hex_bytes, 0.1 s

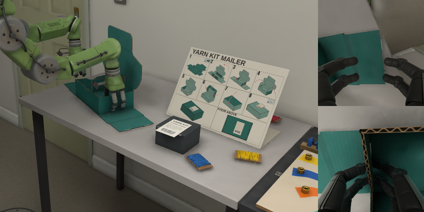R -150 623 1405, 8 100 6, -55 -1 84, 0, tips 18 -6 145, 18 8 146, -18 7 143, -18 -7 143. L -366 606 1721, 11 98 -15, -37 18 91, 47, tips 18 31 131, 18 -32 130, -18 -31 131, -18 32 131. Base. Camera 642, 2 40 92, 100 -5 0

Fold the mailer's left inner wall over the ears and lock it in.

7FC803803800800800FFF80080080080080080080080080080080080080C832839802838830A0A800800800800800800800800800800800800800800800
